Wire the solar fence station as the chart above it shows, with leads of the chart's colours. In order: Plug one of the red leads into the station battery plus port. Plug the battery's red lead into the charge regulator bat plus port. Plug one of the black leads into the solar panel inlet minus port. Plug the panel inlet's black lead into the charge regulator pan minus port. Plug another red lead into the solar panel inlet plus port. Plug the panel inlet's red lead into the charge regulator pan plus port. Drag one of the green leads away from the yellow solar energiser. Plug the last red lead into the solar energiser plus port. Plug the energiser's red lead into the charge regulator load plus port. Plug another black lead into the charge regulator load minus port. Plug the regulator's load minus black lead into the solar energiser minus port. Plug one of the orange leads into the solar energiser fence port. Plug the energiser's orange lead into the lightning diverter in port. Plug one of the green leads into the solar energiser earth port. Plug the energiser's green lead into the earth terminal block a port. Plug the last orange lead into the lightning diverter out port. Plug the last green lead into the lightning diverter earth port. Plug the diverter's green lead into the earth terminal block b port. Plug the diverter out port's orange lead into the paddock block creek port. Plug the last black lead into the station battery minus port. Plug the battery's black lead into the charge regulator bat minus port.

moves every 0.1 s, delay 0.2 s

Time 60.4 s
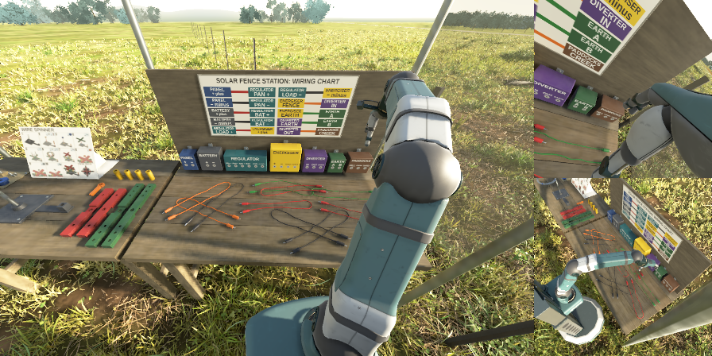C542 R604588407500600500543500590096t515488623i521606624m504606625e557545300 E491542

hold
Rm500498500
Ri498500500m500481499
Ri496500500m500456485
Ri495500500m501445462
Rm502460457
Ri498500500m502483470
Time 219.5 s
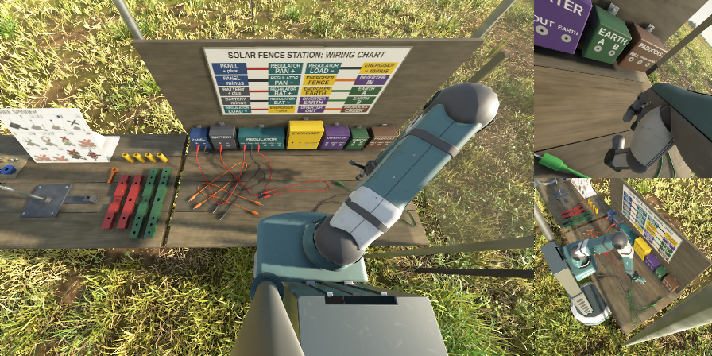C564 R620703353493600497569507572016t517525606i517568607m506543575e592563315 E500564

R431500517497480500500
R430500512497479499500
R429500507497479499500
R429500502498479499500
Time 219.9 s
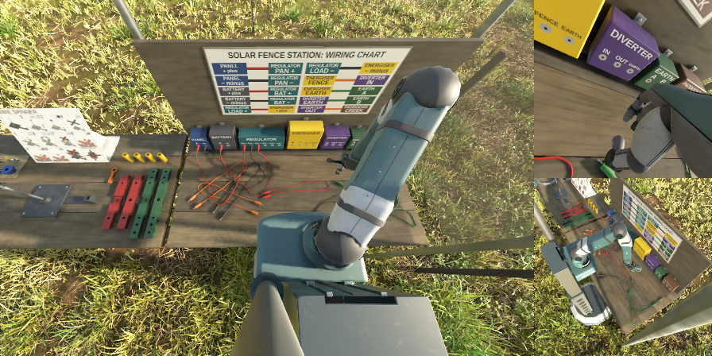C564 R593703361496600491545509589016t517525606i517568607m506543575e577561323 E500564

R429500497498479499500
R429500492497478499500
R430500487497477499500
R431501481497477498500
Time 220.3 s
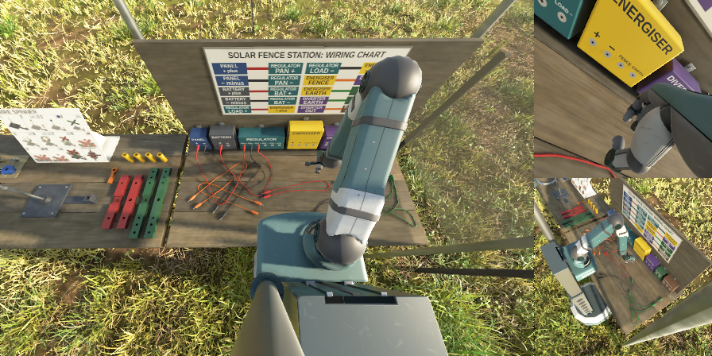C564 R566703362502599487516512598016t517525606i517568607m506543575e561560327 E500564

R433501476497476498500
R436502471498476498500
R438503465498476498500
R441504459497475498500
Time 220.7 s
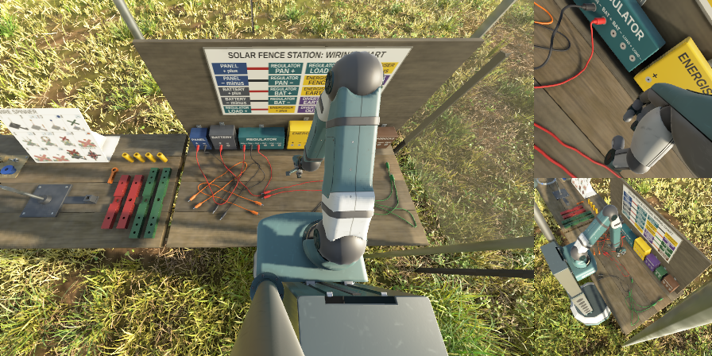C564 R539703355510598485484517597016t517525606i517568607m506543575e543558328 E500564

R447506456497475498500
R460509458497480498500
R473511464497485498500
R485508478498492499500
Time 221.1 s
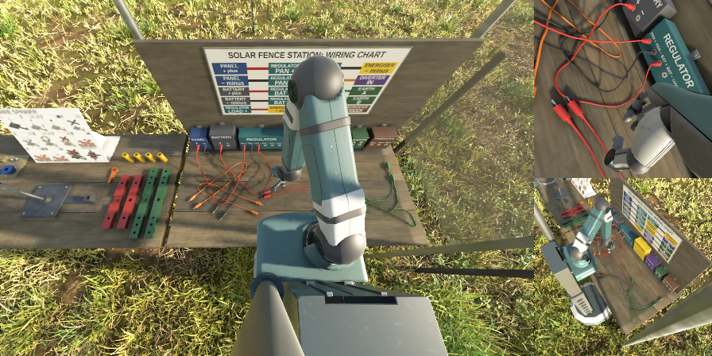C564 R517704340519597487452521585016t517525606i517568607m506543575e524559324 E500564

hold
hold
hold
hold
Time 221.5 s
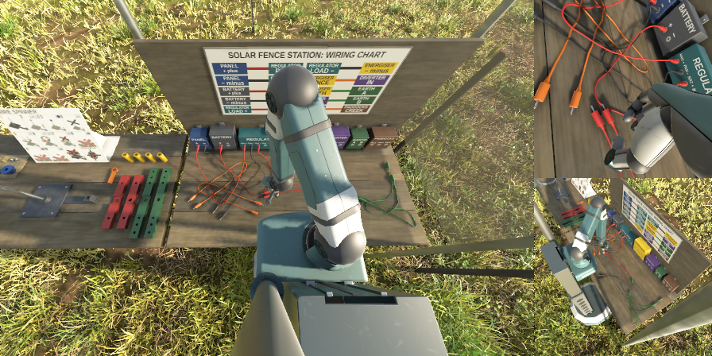C564 R510707331522597487440524577016t517525606i517568607m506543575e516561323 E500564

hold
R495508500504503505500t500505500i500495500
R490518500508507510500
R488531500510511514500i501495500
R489539499509511515500i501495500
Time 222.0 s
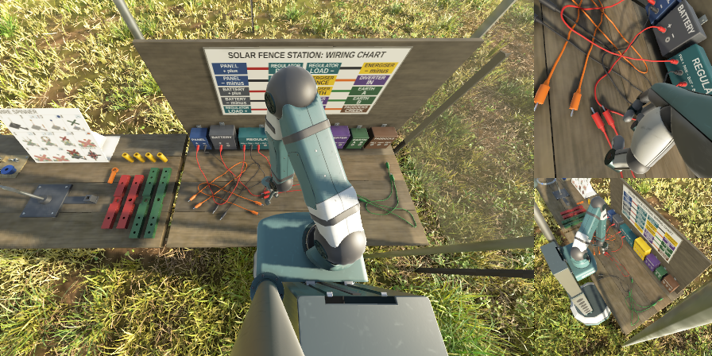C564 R509708331520597488441521578015t517526606i517567607m506543575e514563324 E500564

R494532499506508511500t501501500i501495500
R498520499t500502500i500495500
R500509499501501502500t500503500i500495500
Rt500504500i500495500
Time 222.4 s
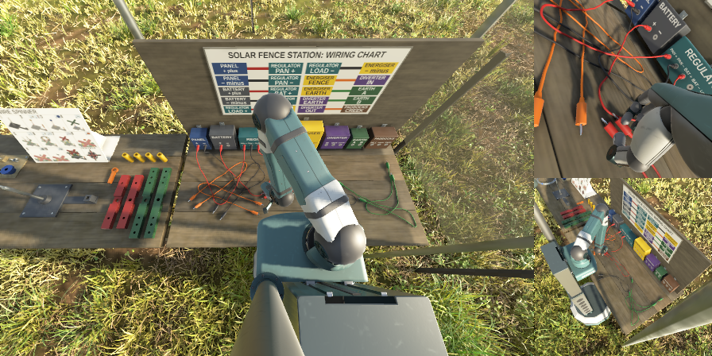C564 R504722331501600499451502587007t517530606i518561608m506543575e507585333 E500564

Rt500504500i500495500
Rt500504500i500501500
Rt500501500
Rt500500499i500497499m500500499
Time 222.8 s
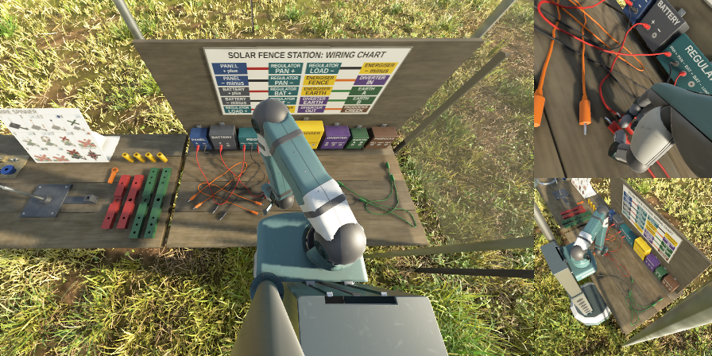C564 R504724331500600500452500588000t517534606i519555608m506543575e506588334 E500564

Rt501500499i501495499m500500498
Rt500500499i500499499
Rt500497501i499505500m500501500
Rt500496501i499509501m500500501
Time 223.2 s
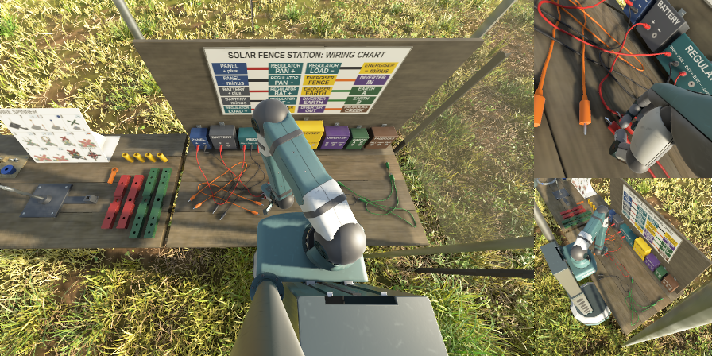C564 R504724331500600500452500588000t518535606i519554607m506543574e506588334 E500564

Rt500496501i499508501
Rm500500501
Ri499503501
R500501500
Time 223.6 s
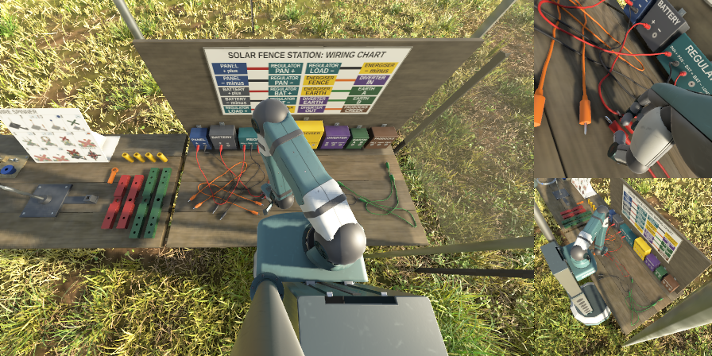C564 R504724331500600500452500588006t518532606i518561607m506544574e506588334 E500564

R500502500
R502502496
R503502491500499500500
R504501488
